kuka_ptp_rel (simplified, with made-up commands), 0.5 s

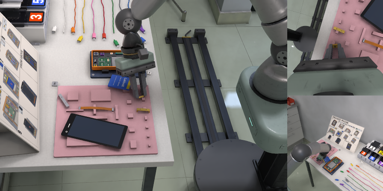R joints 38 39 41 107 2 53 -114, 496 39 18, -17 43 -88, 93 37 0, 16. Torso joints 414. Camera 645 898 918, -13 -68 -72, -99 10 8

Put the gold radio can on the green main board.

PTP_REL {A1 0.25, A2 -1.53, A3 0.23, A4 -0.49, A5 0.63, A6 1.51, A7 1.05}
GRIP(14.1)
